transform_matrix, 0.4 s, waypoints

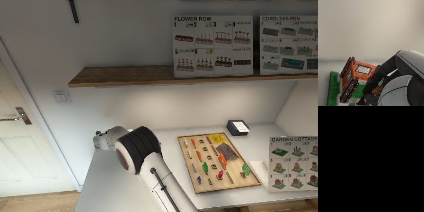R 739 270 62, 27 -11 -96, 62 -74 26, 0, tips 24 72 171, 32 89 177, 7 45 138, -13 47 96, -28 49 86. Base. Camera 31 150 823, 84 -7 -54, -9 -100 0
matrix: 0.736 0.623 0.265 0.739 0.666 -0.738 -0.112 0.270 0.126 0.259 -0.958 0.062; gripper: 0.000; thumb: 0.024 0.072 0.171; index: 0.032 0.089 0.177; middle: 0.007 0.045 0.138; ring: -0.013 0.047 0.096; little: -0.028 0.049 0.086
base: 0.000 0.000 0.000

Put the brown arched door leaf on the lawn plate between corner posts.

matrix: 0.736 0.623 0.264 0.739 0.665 -0.738 -0.112 0.270 0.126 0.258 -0.958 0.060; thumb: 0.015 0.084 0.165; index: 0.031 0.080 0.174; middle: 0.008 0.040 0.131; ring: -0.014 0.047 0.095; little: -0.027 0.049 0.086
